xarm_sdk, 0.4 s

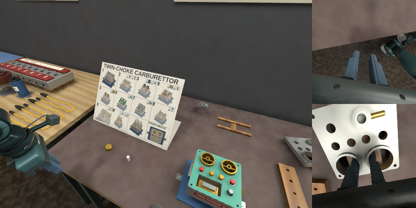R 419 -625 35, 1 0 -100, -12 -99 0, 21. L 346 304 108, 13 -16 -98, -75 -66 1, 20. Base. Head 0 37. Camera 116 0 517, 80 0 -60, 0 -100 0
right.set_servo_cartesian([418.8, -624.5, 34.9, -179.9, -0.6, -6.9])
right.set_gripper_position(163)
left.set_servo_cartesian([346.0, 303.8, 108.0, 179.7, -11.8, -48.4])
left.set_gripper_position(158)
base.move(0.0, 0.0, 0.0)
head.move(-0.1, 37.0)

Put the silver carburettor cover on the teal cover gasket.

right.set_servo_cartesian([414.3, -597.6, 81.3, -179.9, -0.7, 3.8])
right.set_gripper_position(1)
left.set_servo_cartesian([345.9, 303.8, 108.0, 179.7, -11.8, -48.4])
base.move(-0.1, -0.1, 0.0)
